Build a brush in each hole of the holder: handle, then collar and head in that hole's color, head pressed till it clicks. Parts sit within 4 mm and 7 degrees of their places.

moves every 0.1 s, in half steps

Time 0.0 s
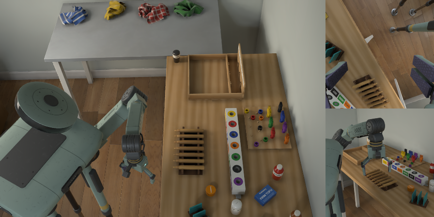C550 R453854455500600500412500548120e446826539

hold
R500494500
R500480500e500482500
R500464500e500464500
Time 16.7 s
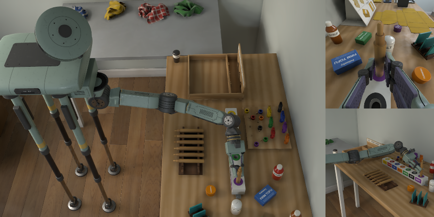C550 R563892476508548413400500491019e481877575

R500510500
R500510500
R500510500
R500512500
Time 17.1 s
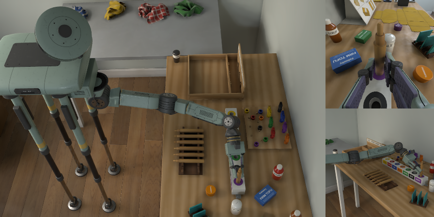C550 R563894476508548413400500491019e481878575

R500512500
R500510500
R500510500
R500510500
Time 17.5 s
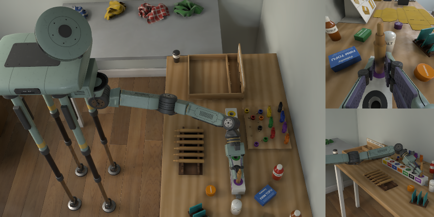C550 R563897476508548413400500491019e480879575

R500510500
hold
hold
R500500500
hold
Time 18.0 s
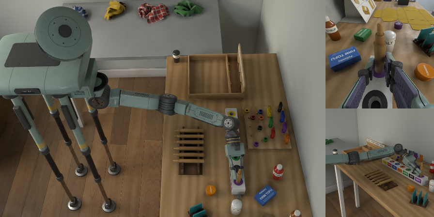C550 R563897476508548413400500491019e480880575

hold
hold
R500500500500500500513
hold
hold
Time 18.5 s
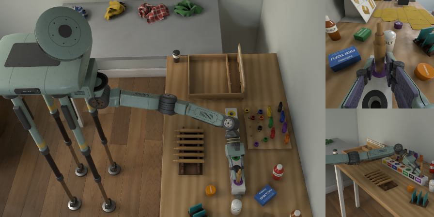C550 R563897476508548413400500491027e480880575

R500500500
R501500503
R499498513
R495490527503500499491
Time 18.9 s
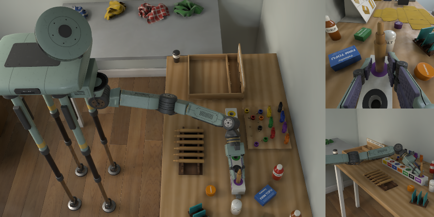C550 R562897478508548413400500491032e480880576

R489480545505504496500
R481478550507510493500
R471486536515516488500
R462496519520520482500
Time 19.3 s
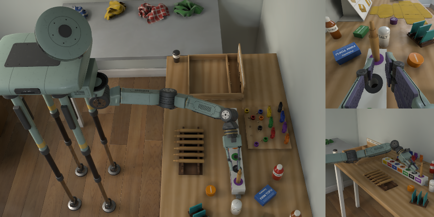C550 R558893487505553416400506498023e481880586

R460500511523522479500
R460500511521524480500
R459500513521524480500
R461498514521522480500
